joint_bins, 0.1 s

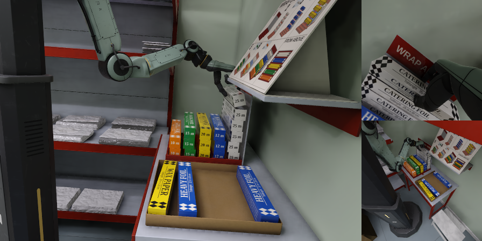R joints 14 13 97 -38 -62 41, 665 -266 1070, 23 -31 -92, 56 -73 39, 24, tips 20 29 148, 20 88 150, 8 54 76, -13 51 67. Torso joints 827. Base. Camera -382 -790 1210, 77 59 -25, 62 -78 7

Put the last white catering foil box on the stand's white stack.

128 128 127 128 129 129 19 128 128 128 128 128 128 128 128 128 128 128 128 128 128 128 128
